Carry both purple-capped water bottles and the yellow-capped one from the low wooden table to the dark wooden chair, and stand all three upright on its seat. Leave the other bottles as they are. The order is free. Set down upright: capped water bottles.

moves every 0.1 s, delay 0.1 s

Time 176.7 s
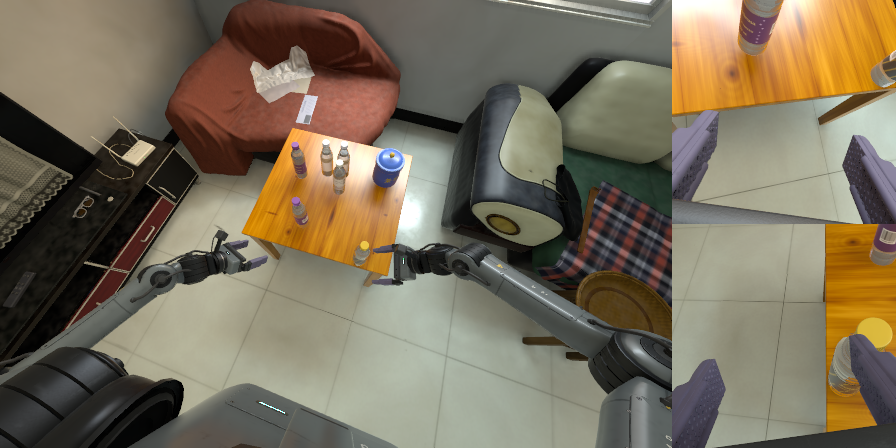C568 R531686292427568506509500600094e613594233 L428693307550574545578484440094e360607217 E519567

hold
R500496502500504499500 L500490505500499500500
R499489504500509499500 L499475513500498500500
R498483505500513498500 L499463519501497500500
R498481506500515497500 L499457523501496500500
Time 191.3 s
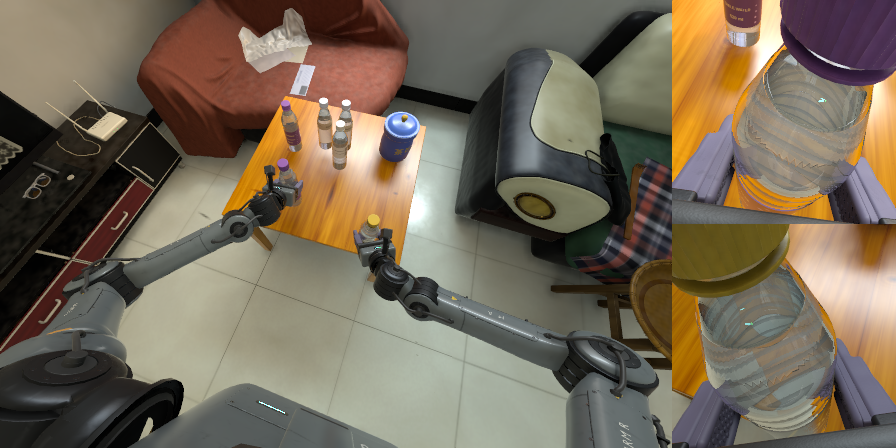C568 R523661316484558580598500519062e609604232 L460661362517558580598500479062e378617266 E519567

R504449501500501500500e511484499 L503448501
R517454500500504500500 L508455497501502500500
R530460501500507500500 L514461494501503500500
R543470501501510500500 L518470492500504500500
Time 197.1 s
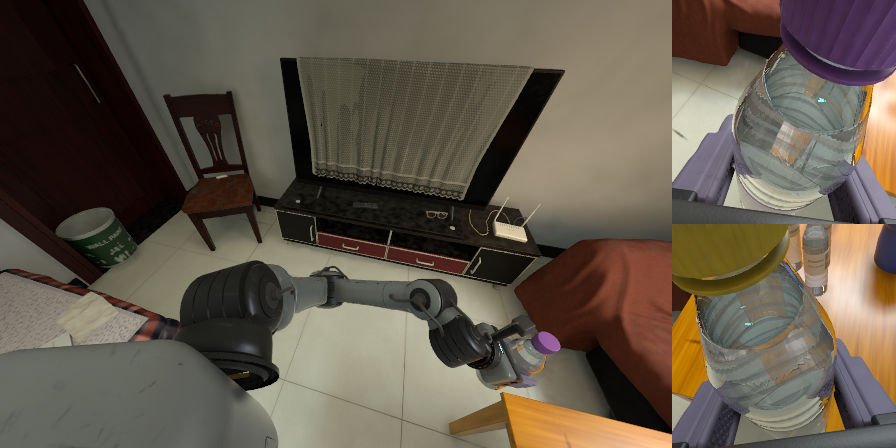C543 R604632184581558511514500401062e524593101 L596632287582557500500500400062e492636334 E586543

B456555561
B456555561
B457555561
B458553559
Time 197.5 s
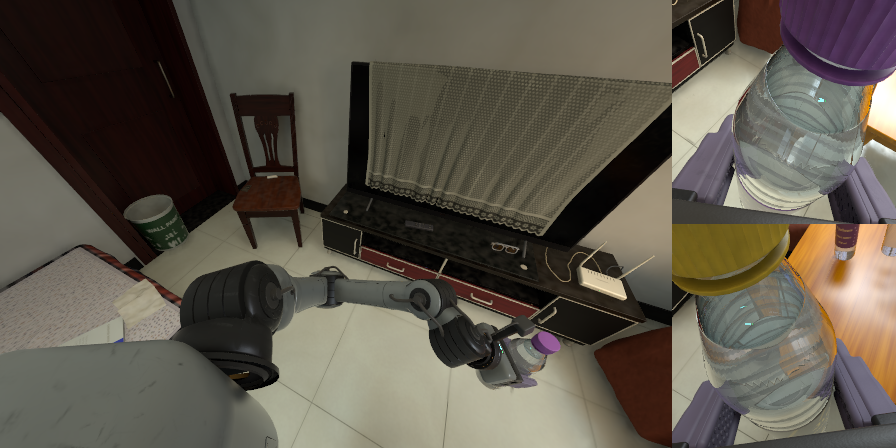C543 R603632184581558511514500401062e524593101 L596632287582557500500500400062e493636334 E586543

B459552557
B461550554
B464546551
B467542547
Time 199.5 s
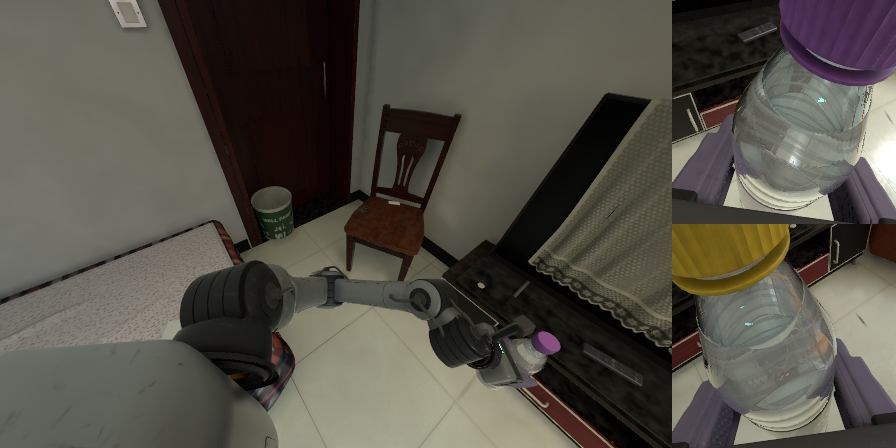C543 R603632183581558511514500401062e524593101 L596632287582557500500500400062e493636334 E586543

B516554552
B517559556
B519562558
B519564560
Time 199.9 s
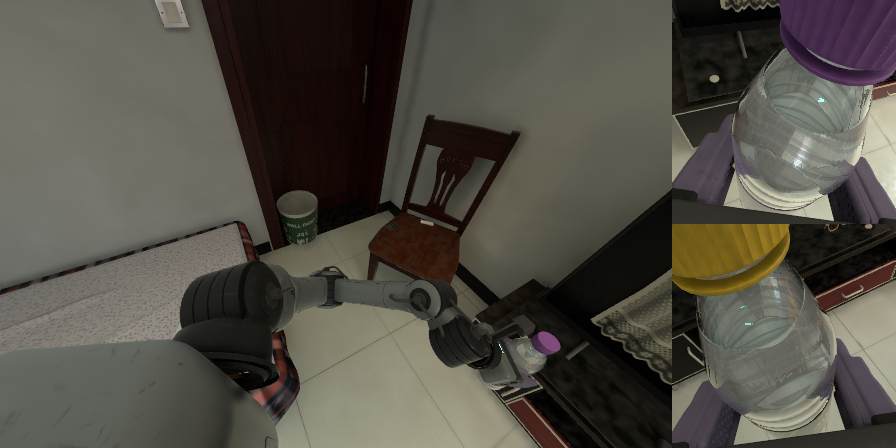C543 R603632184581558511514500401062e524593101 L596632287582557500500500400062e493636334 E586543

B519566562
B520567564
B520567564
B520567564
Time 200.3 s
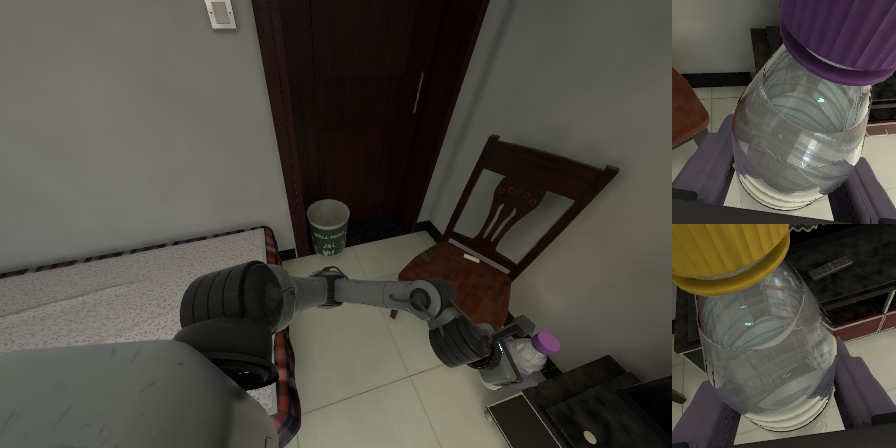C543 R603632184581558511514500401062e524593101 L596632287582557500500500400062e492636334 E586543

B519567563
B519565561
B518562559
B518558556
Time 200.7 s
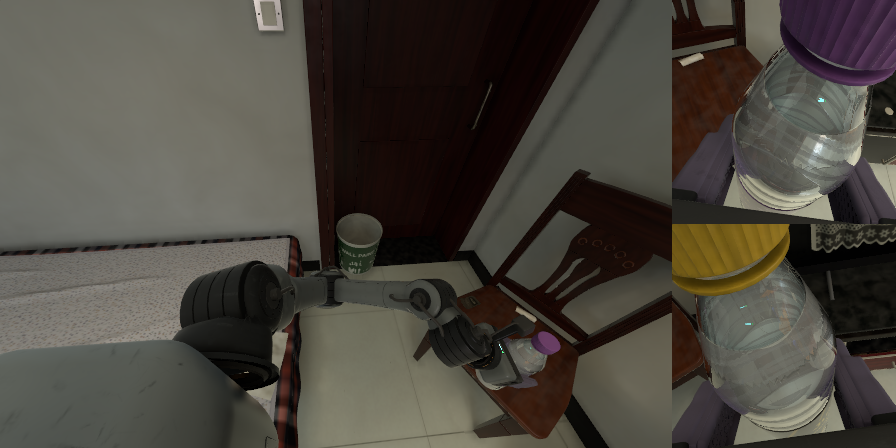C543 R603632184581558511514500401062e524593101 L596632288582557500500501400062e492636334 E586543

B517555552
B516550548
B514545543
B512539537
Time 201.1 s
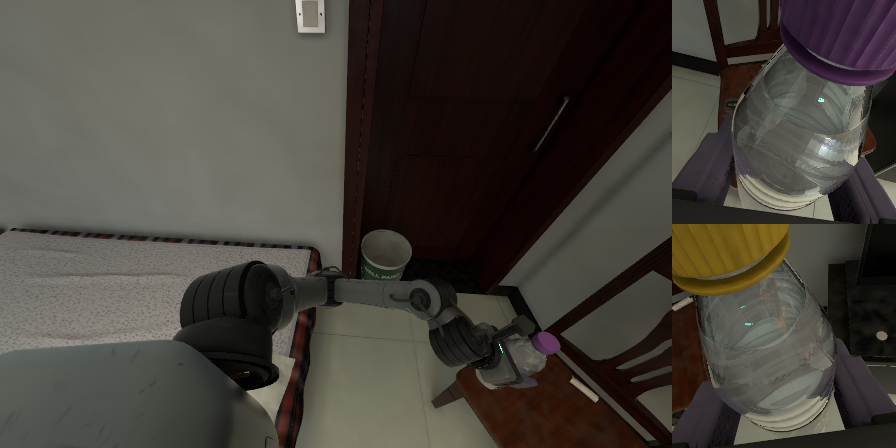C543 R603632184581558511514500401062e524593100 L596632288582557500500501400062e492636334 E586543

B509533532
B507527526
B505521519
B503514512
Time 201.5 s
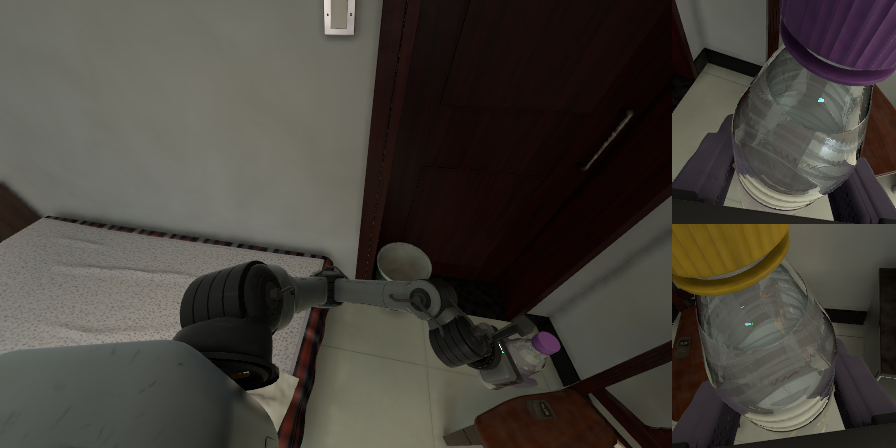C543 R603632184581558511514500401062e524593100 L596632288582557500500501400062e493636334 E586543

B502506506
hold
hold
hold
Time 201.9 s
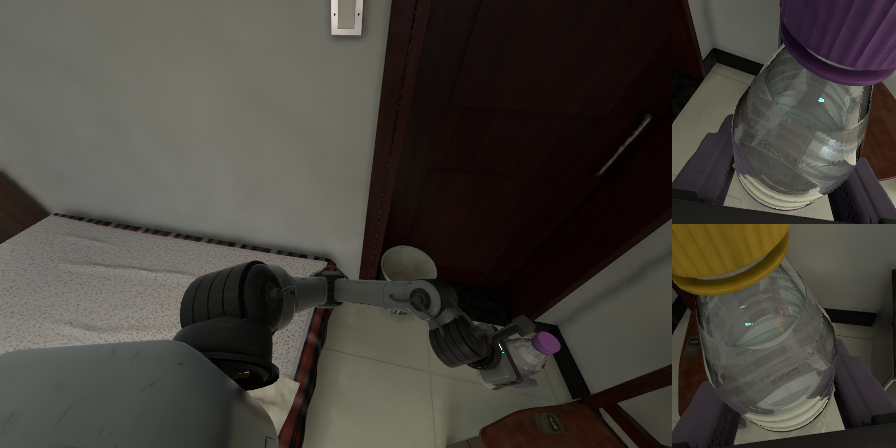C543 R603632184581558511514500401062e524593101 L596632287582557500500500400062e493636334 E586543

hold
hold
hold
hold
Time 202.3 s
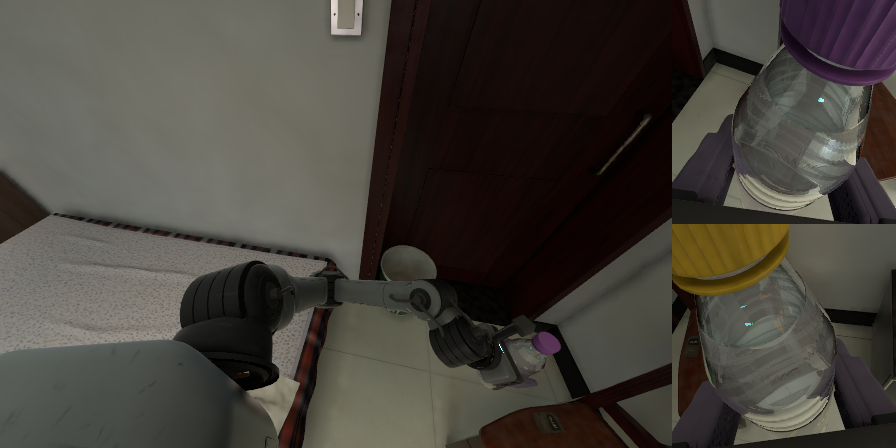C543 R603632184581558511514500401062e524593101 L596632287582557500500501400062e493636334 E586543

hold
E491500
E470502
E441504
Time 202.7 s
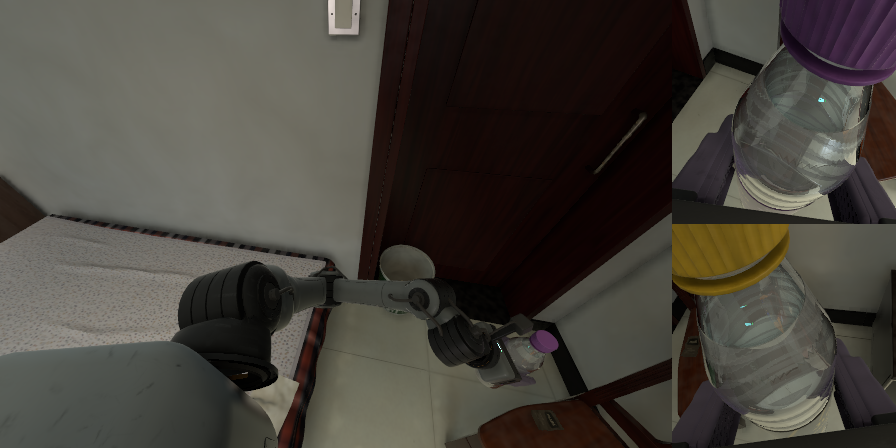C543 R605632188580558515518500402062e529593102 L594632291582557504504501400062e488636334 E584543

E410507
E382509
E361511
E348512
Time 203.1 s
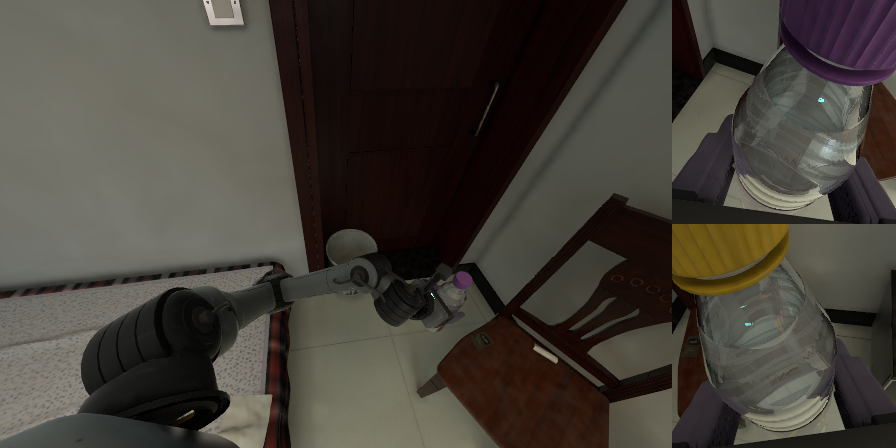C545 R612632240565558549560500420062e583592129 L556632327572557540548501412062e443635318 E557545

E343513
E347512
E360511
E382509
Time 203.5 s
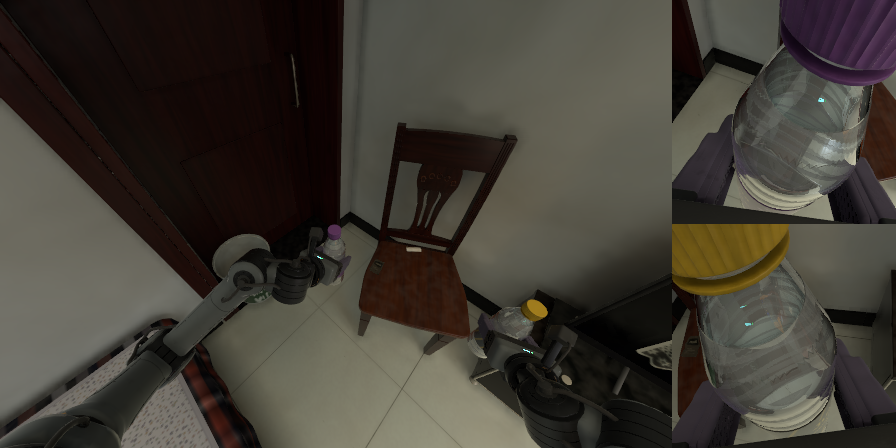C549 R581630309521558579597500475062e627591204 L483631342531557576592501461062e400634265 E519548

E410507
E444505
hold
hold
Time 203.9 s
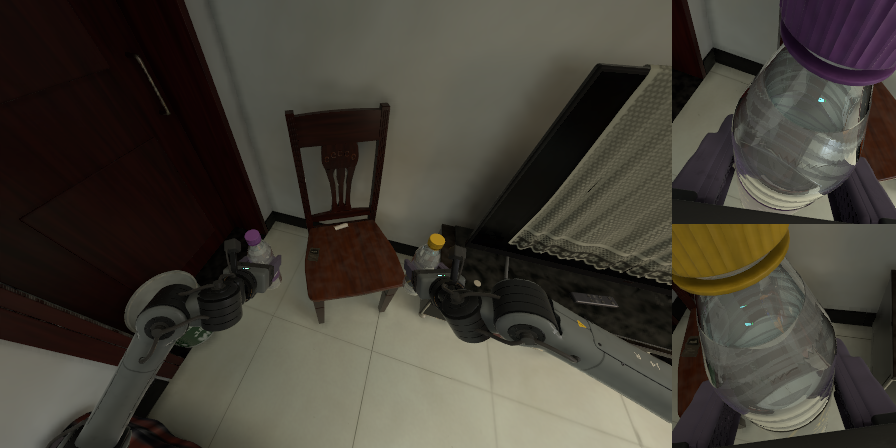C550 R554630330496558581600500505062e629590244 L450630333507557582600501491062e394634234 E501550

hold
hold
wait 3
R500501501 L500501501e500503500
R500507501e500508500 L500507501e502510501
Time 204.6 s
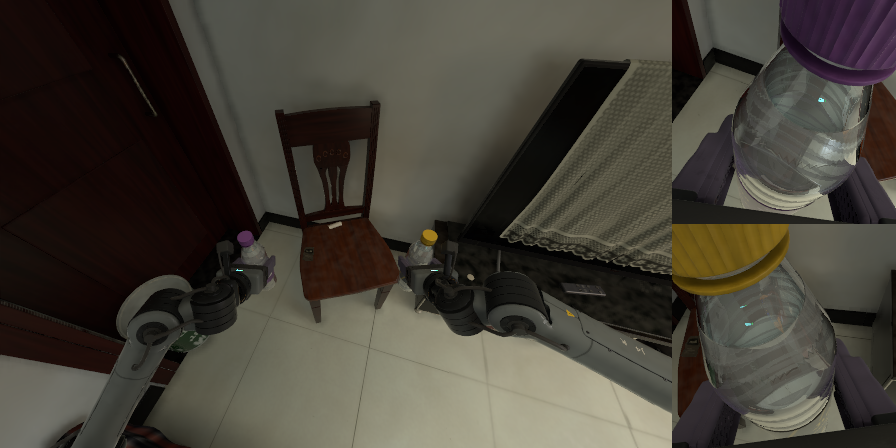C550 R551630331494558581600500507062e629590247 L448630332505557582600500493062e394634232 E500550

R500515500e500516500 L500515501e502517501
R500521500e500521499 L500522500e497519499
R500526501e501523498 L500526500e491517496
R500524501e501522498 L500524500e493518497
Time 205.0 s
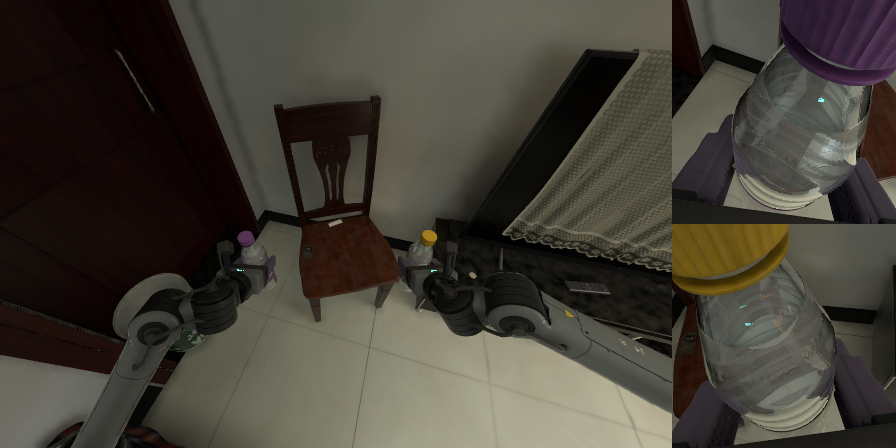C550 R551631331494558581600500507062e629592246 L448631332505558582600500493062e392634231 E500550

R500520500e500521499 L500520501e500521500
R501518501e500520500 L500519501e502522500
R501520501e500521500 L500520501e500521500
R500520501e500521500 L500519501e501522500
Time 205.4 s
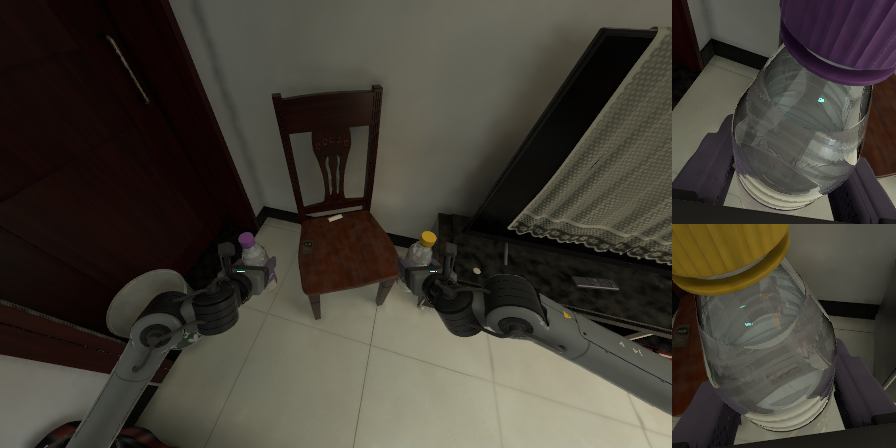C550 R551631332495558581600500507062e629592246 L448632332505557582600500493062e391634230 E500550

R499519500e500520500 L500518501e503522501
R500514500e499518502 L500515500e507523503
R501507501e499513502 L500508501e510520505
Le505509503
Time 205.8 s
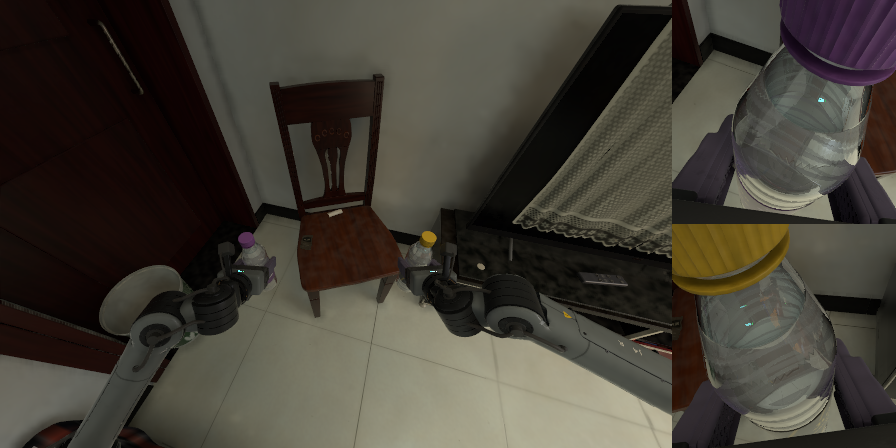C550 R551630331494558581600500507062e629591247 L448630332505557582600501493062e394634232 E500550

hold
R499499501
hold
hold
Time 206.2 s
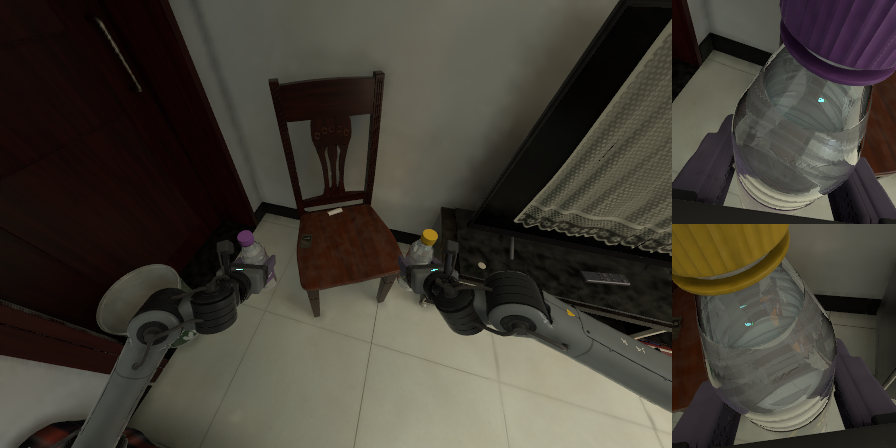C550 R551630331494558581600500507062e629590247 L448630332505557582600501493062e394634232 E500550

R498505514 L510505511500502500500
R494512529 L521512524500503500500
R491516539501499500500 L526516533501503500500
R490517543501498500500 L528517536501504500500
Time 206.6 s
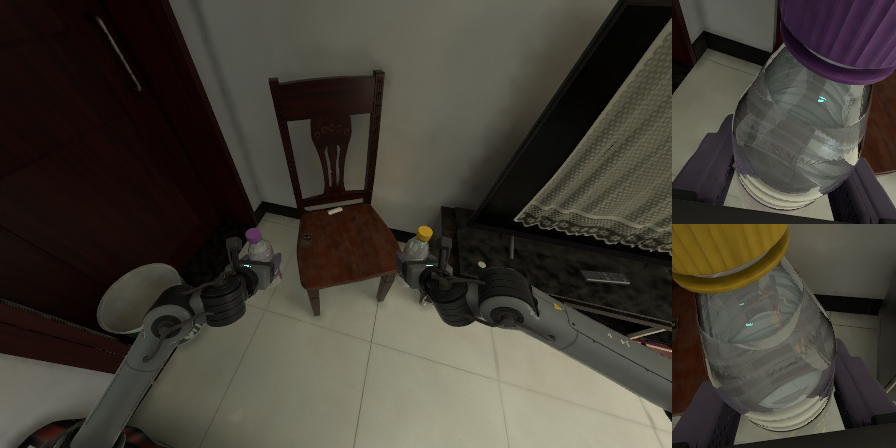C550 R550633337495558581600500507062e626592249 L452633337507558581600501491062e393631235 E500550

R491519543 L529518535501505500500
R491519543 L531519535501505499500
R491519543501499501500 L532519535500505499500
R490518544501498501500 L532518536500505500500e528498525
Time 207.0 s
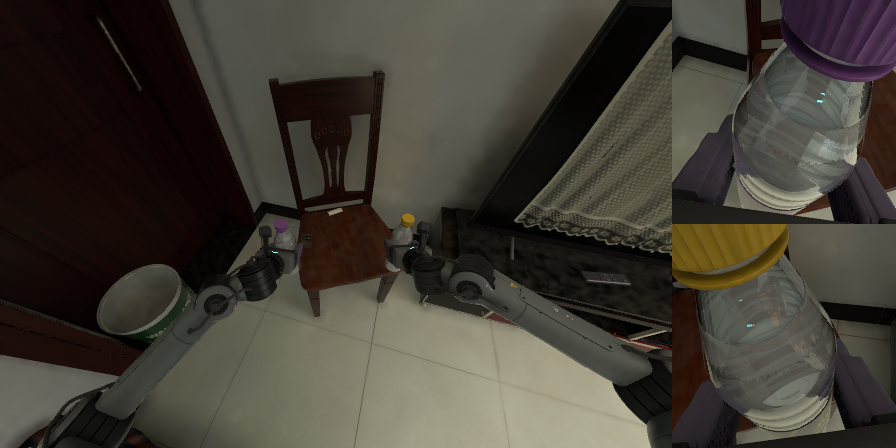C550 R545643358493558581600500509062e615597259 L467643354513557581599500484062e398626249 E500550

R491518544 L532518536501504500500e530498524
R491518544501499500500 L531519536501504500500e531495524
R491520542501499500500 L530519535500505500500
R490520541501499500500 L528521534500505499500
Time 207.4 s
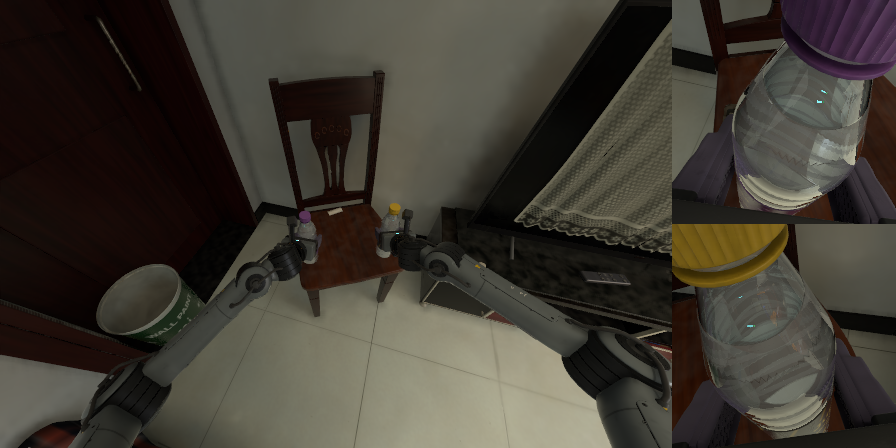C550 R542652377491557581599500511062e602600268 L480652370519557580597500477062e412624260 E500550

R491523537501499500500 L524523531501504499500
R493525532 L519525527
R496527523 L512526520
R498526516 L507526514
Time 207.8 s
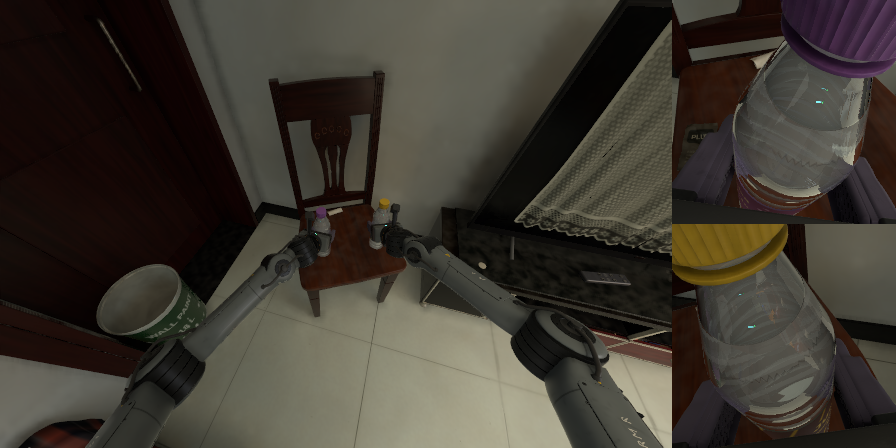C550 R538664392490557582599500512062e585603274 L490663382523556579596500473062e426620266 E500550

R499521510 L503522509
R499515506 L502516505
R499512503 L501512503
R500510502 L501510502
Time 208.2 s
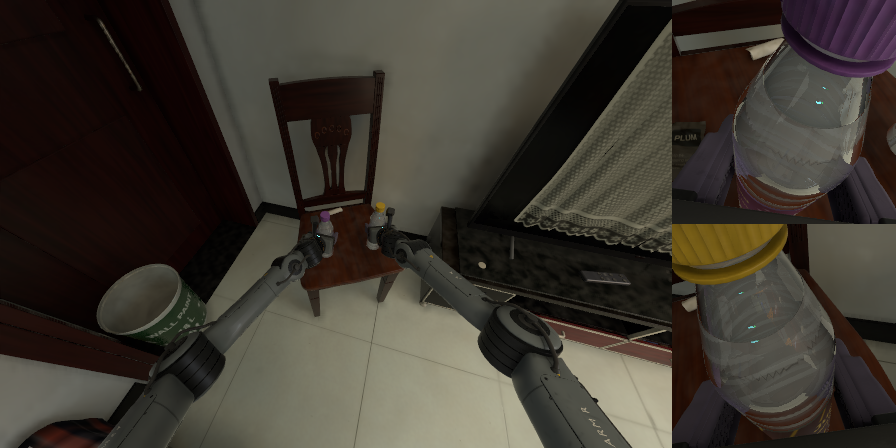C550 R538673396491557582599500512062e576606275 L491672386523556579596500473062e432620268 E500550

R500510501 L500510501
R501509501 L500509501
R499505501 L500505501
L501500501
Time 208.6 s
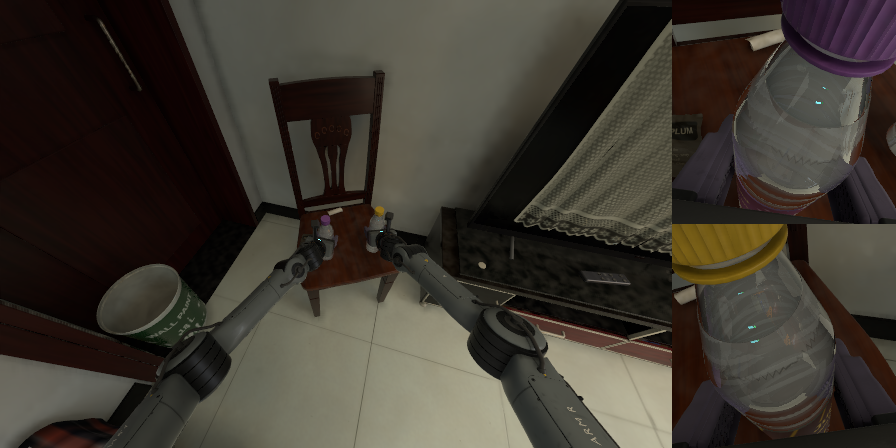C550 R538677396491557582599500512062e573608275 L491677386523556580596500473062e434620268 E500550

R500500501 L500500501
hold
hold
L500503501
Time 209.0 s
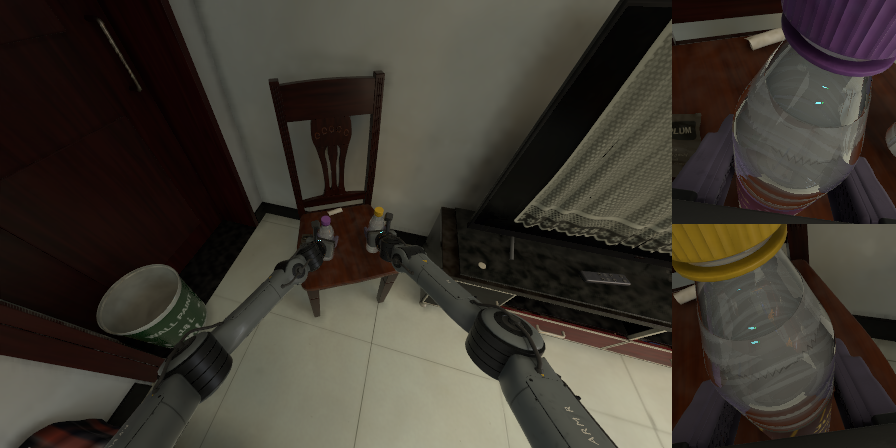C550 R538677396491556582599500512062e573608275 L491677386523556579596500473062e434620267 E500550

L500505501
hold
hold
L499506498499500501500
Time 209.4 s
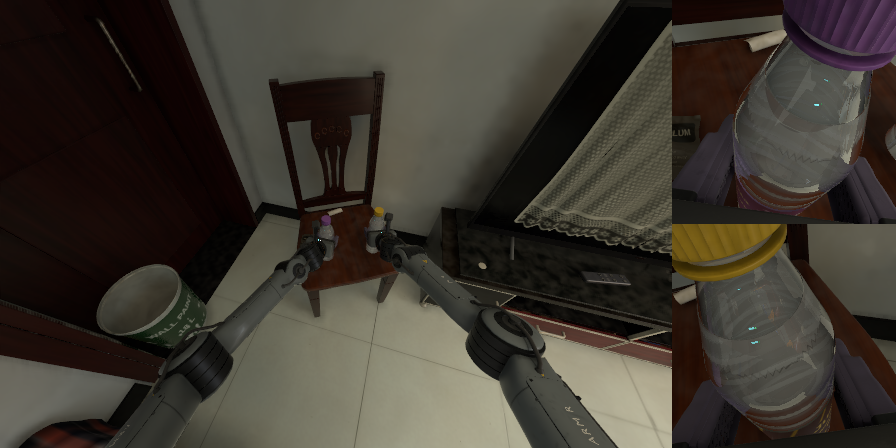C550 R538678396491557582599500512062e573608275 L491677386523556580596500473062e435620267 E500550

hold
L499506499
hold
hold
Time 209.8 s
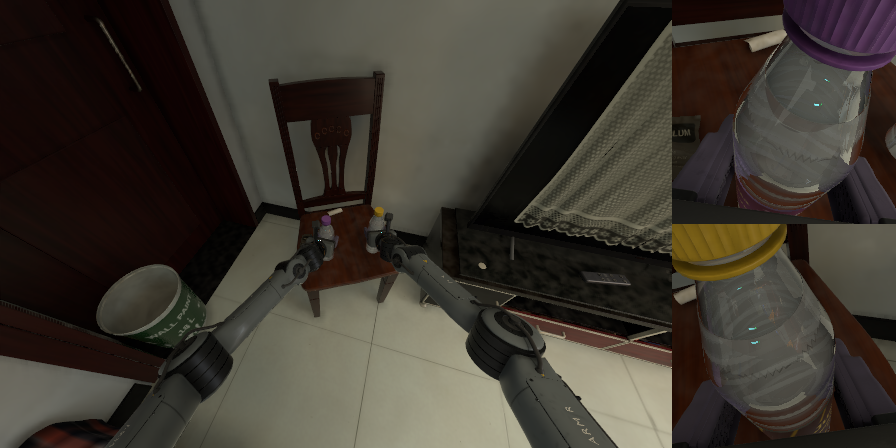C550 R538677396491557582599500512062e573608275 L491677386523556580596500473062e435620267 E500550

R500501500500500500518 L499507499499500500518
hold
hold
hold
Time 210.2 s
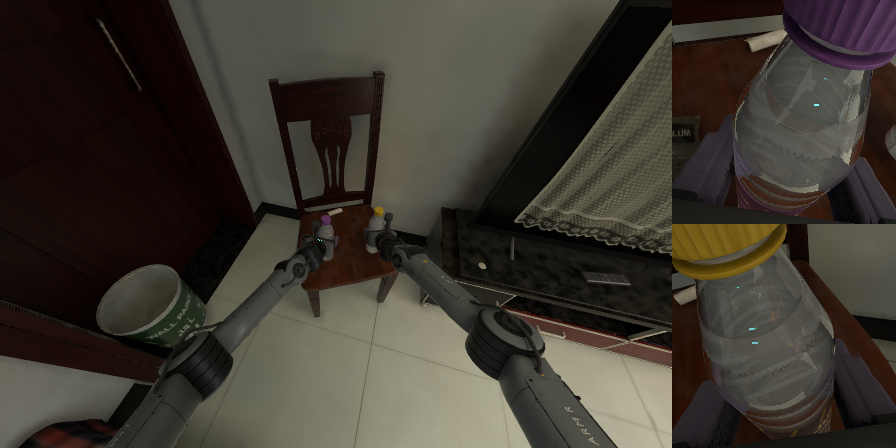C550 R538677396491556582599500512062e573608275 L491677386523556580596499473062e435620267 E500550

hold
hold
hold
hold
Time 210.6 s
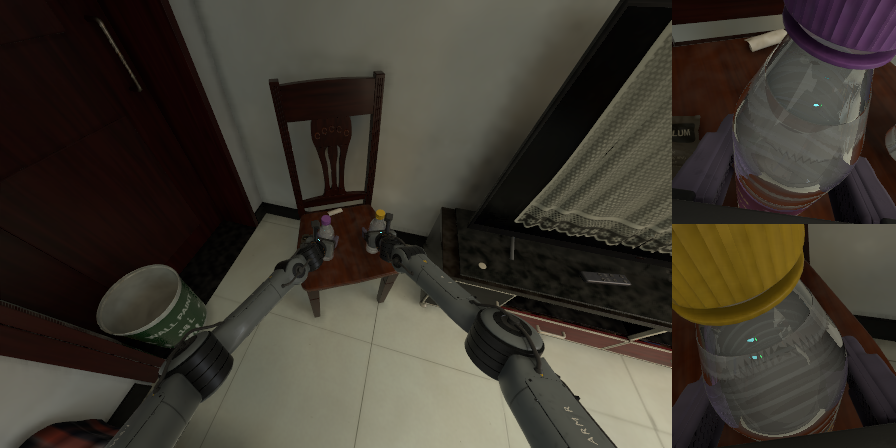C550 R538678396490557582599500512080e573608275 L491678386523557579596500473077e435620267 E500550

R501499499 L500498498
R501492490 L497491490
R502485478 L493484479e470513486
R504481470 L492480472e465514482
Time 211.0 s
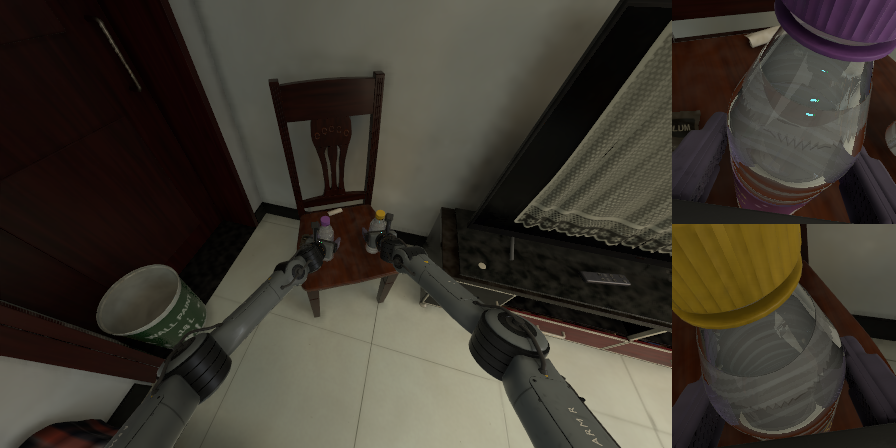C550 R538675393491556582599500511080e582607272 L490676383523557579596500473080e428623264 E500550

R504479468 L492478470
R504477469 L490476472
R504476471500499500514 L487475474500500500514
R505474470499500500500 L481472474500498500500
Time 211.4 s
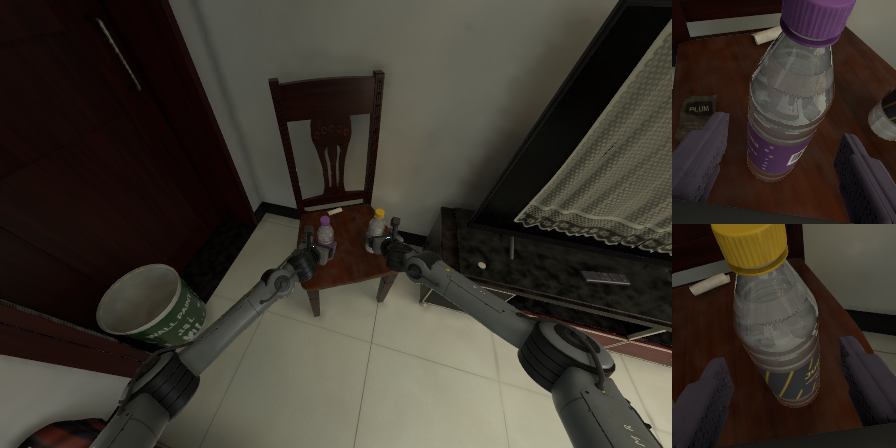C550 R540666379491556582599500512080e600605266 L486665370523557579596500473080e413626257 E500550

R507471467 L476470472499496500500
R508469465499501501500 L472469472499495500500
R509469466 L470469473499495500500e475502481
R509467467500501500500 L469468474499495500500e478503480
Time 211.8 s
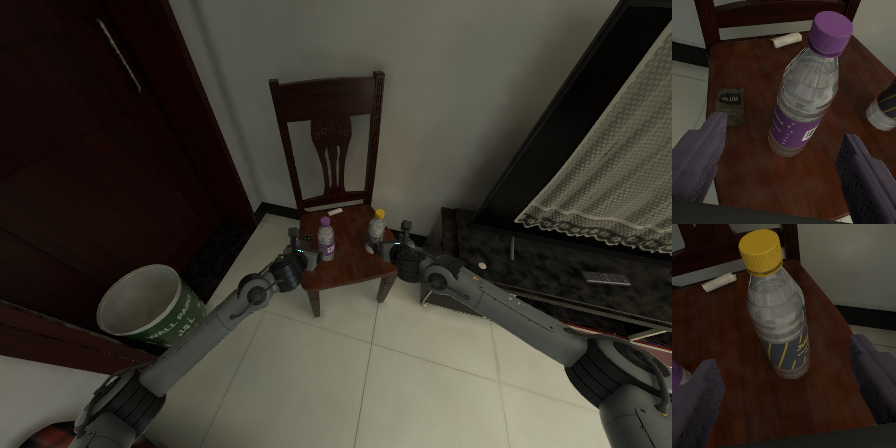C550 R543653364491557581599500511094e613600259 L475652358518557580598499478094e401627249 E500550

R509467468 L468468475499495501500e482502481
R508468468499501500500 L468468476499495501500e488504482
R509467467498502500500 L469468475499495500500e496509483
R509468468 L470469475499495500500e506514486
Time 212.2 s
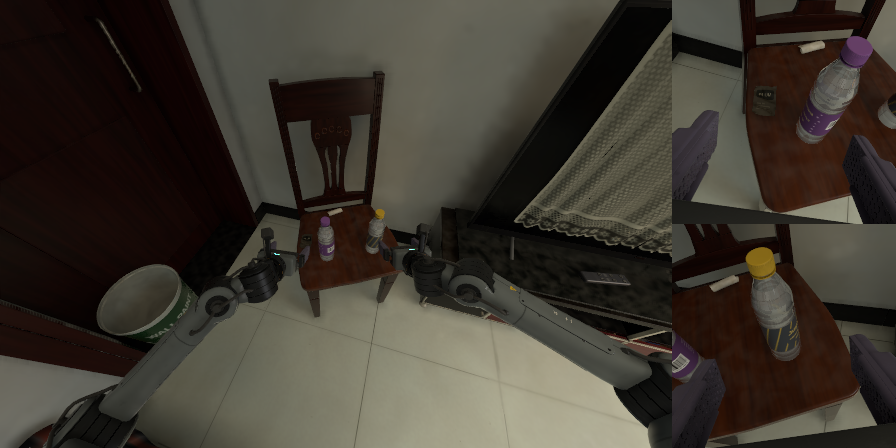C550 R547639350492558581600500509094e622595252 L461638346512558581599500485094e395629241 E500550

R509470470 L472470477499495500500e520519493
R508475475 L476476481499496500500e531518500
R506480481499501500500 L481482486499497500500e521506510
R504486488 L486488490499497500500e495487517
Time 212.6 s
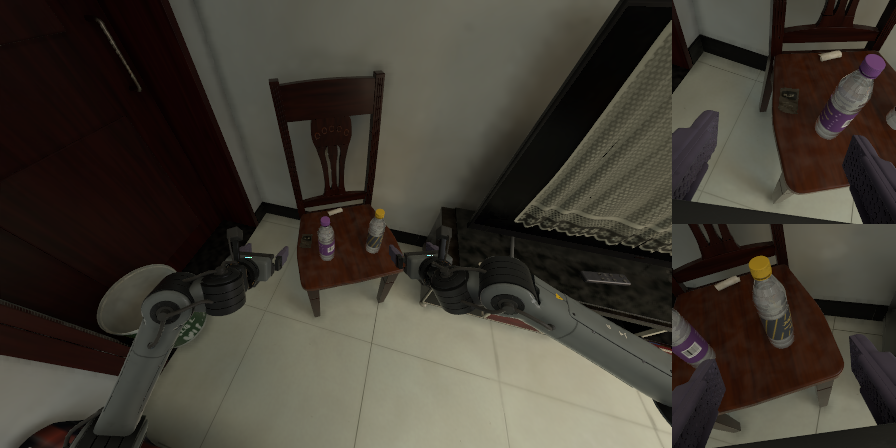C550 R550627338493558581600500509094e626591250 L451627337508558581600500491094e402635238 E500550

R500493495 L491494497e489486513
hold
L500502500
hold
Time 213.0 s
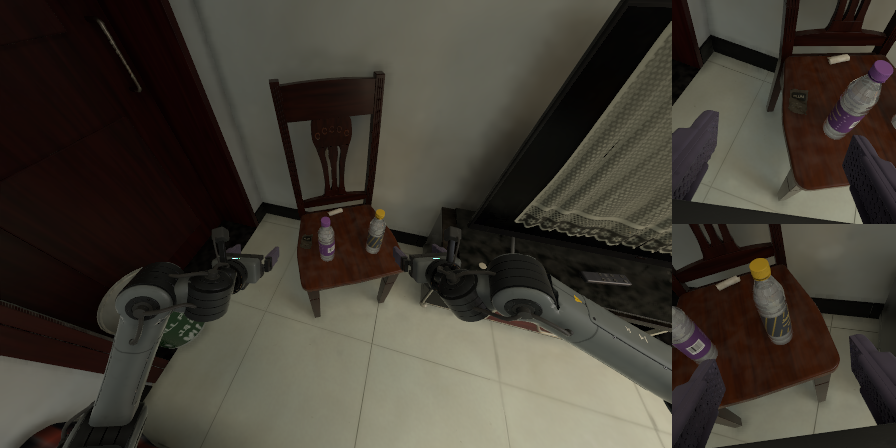C550 R551624335493559581600500508094e627590250 L447623335506559581600500493094e400631242 E500550

hold
hold
R499500499 L499500500e497497501
L500500499e496497501
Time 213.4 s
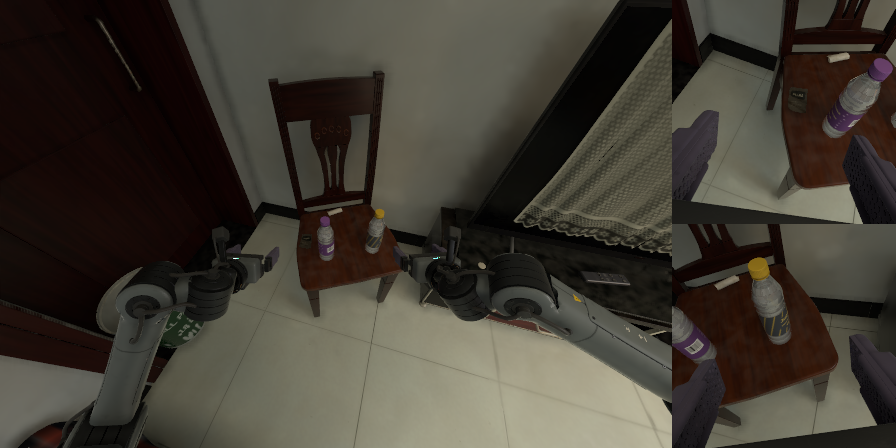C550 R551624335493559581600500508094e627590250 L447624335506559581600500493094e399631243 E500550

hold
hold
hold
hold
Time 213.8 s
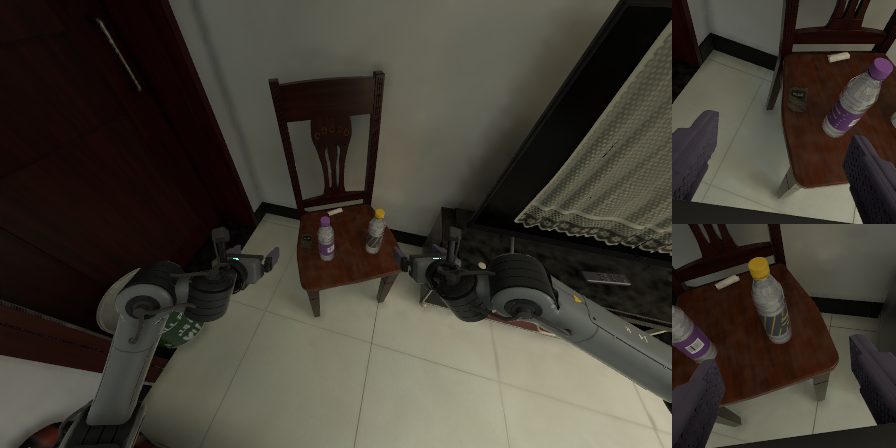C550 R551623335494559581600500508094e627590250 L447624334506559581600500493094e399630243 E500550

B498497498
B496490494
B494482489
L504501498 B492474484
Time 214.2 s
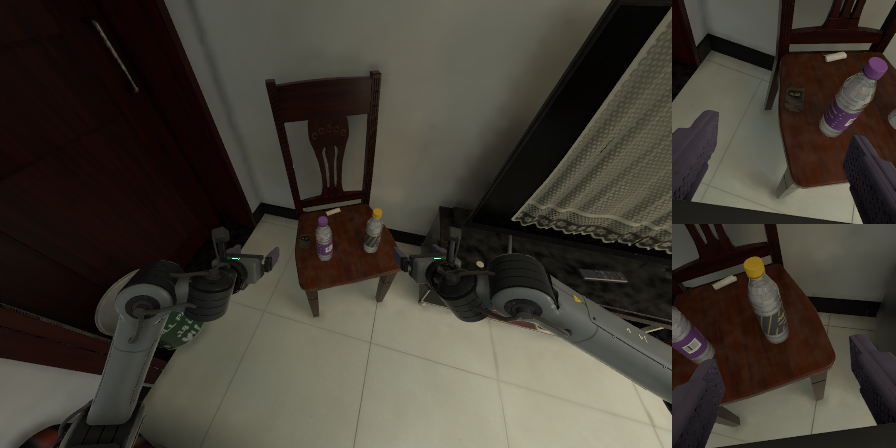C550 R551624335493559581600501508094e627590250 L447623334506559581600500493094e399630243 E500550

B489467479
B486461475
B484455472
B483450469
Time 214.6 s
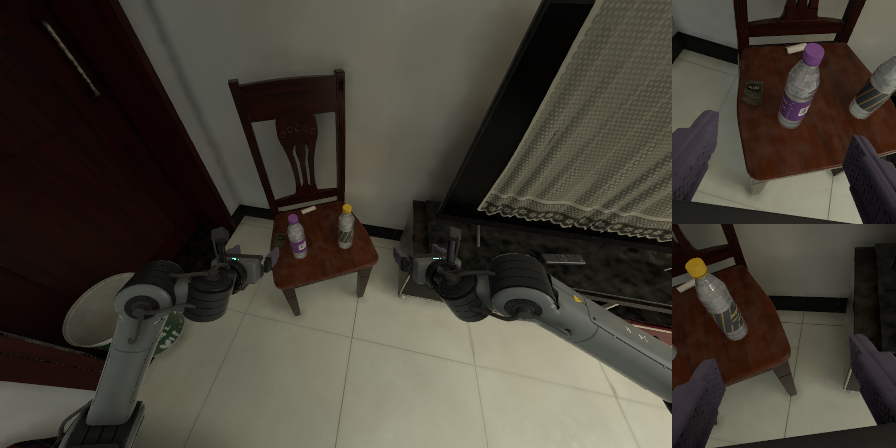C550 R551623335494559581600500508094e627590250 L447623334506559581600500493094e399630243 E500550

B481446465
B479442462
B477438461
R501501498 B477436460
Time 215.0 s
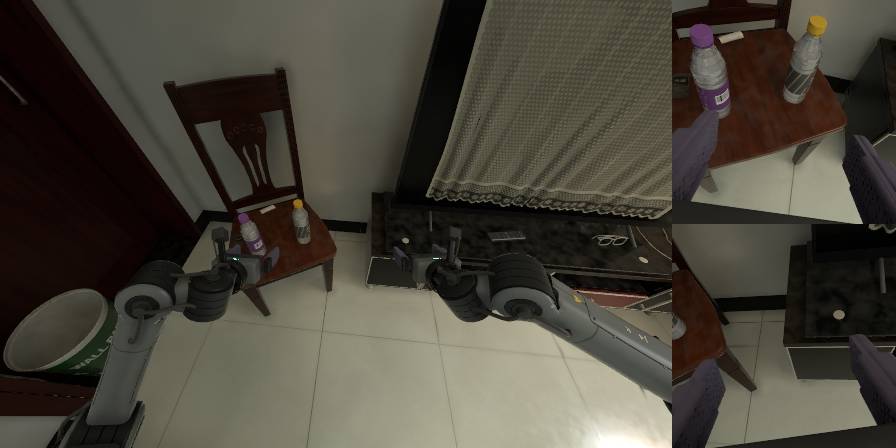C550 R551623335494559581600500508094e622590253 L447623334506559581600500493094e395630242 E500550

B477435459
B476434458
B476435458
B477436459
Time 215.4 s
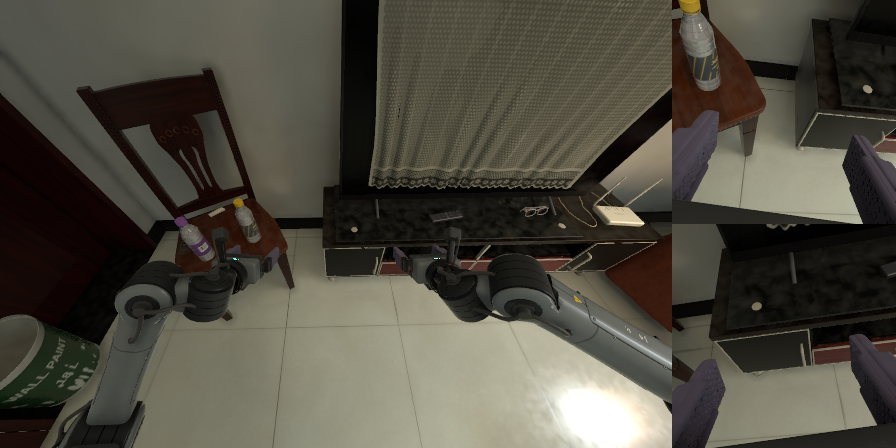C550 R551623335493559581600500508094e627590250 L447623334506559581600500493094e399630243 E500550

B478438461
B479442463
B480445465
B482450468
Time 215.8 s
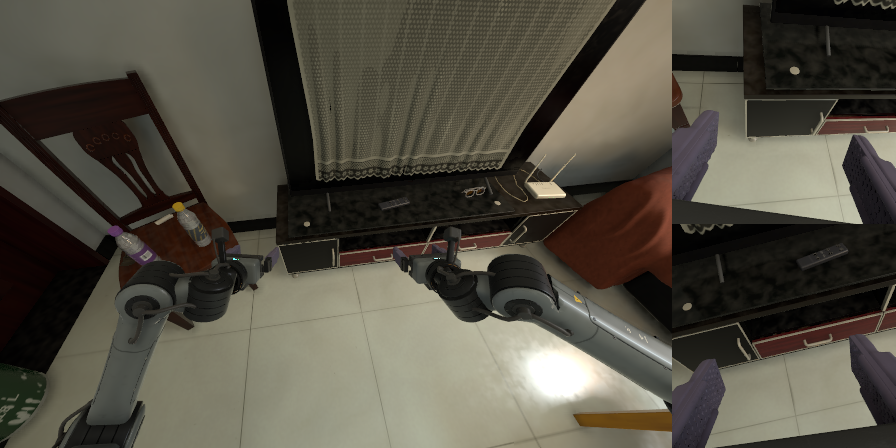C550 R551623335493559581600500508094e626590250 L447624334506559581600500493094e398630243 E500550

B484455472
B487461475
B489468479
R497500501 B491475484
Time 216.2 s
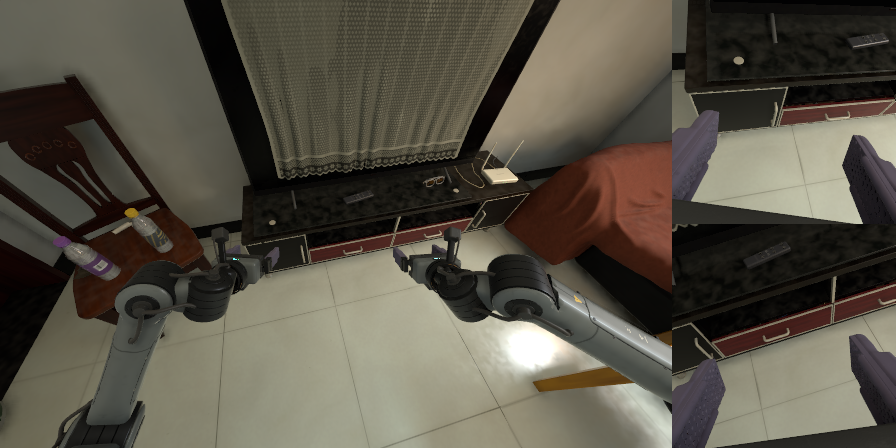C550 R551623335493559581600500508094e626590250 L447624334506559581600499493094e398630243 E500550

B494481489
B497489493
B500496496
B503496494
